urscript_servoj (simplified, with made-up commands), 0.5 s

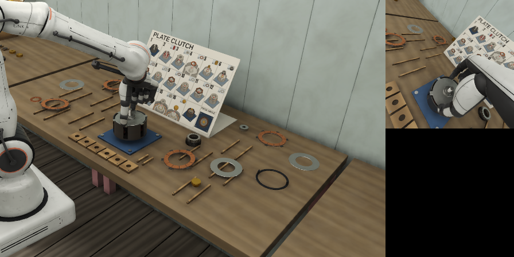R joints 13 -8 127 28 57 -87, 494 41 99, -8 10 -99, 81 59 0, 60, tips 21 11 177, 21 122 178, 9 63 94, -14 59 82, -31 59 74. Torso joints 391. Base. Camera -289 -957 802, 64 57 -51, 70 -71 7
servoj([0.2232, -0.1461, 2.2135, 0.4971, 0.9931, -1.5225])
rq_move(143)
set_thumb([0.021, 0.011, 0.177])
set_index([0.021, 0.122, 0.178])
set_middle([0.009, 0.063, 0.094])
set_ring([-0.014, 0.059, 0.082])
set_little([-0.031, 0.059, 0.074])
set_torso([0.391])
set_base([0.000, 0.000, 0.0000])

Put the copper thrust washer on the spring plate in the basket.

servoj([0.2196, -0.1641, 2.1957, 0.4683, 1.0209, -1.4968])
rq_move(132)
set_thumb([0.021, 0.008, 0.177])
set_index([0.021, 0.125, 0.178])
set_middle([0.009, 0.062, 0.105])
set_ring([-0.014, 0.057, 0.094])
set_little([-0.030, 0.056, 0.083])
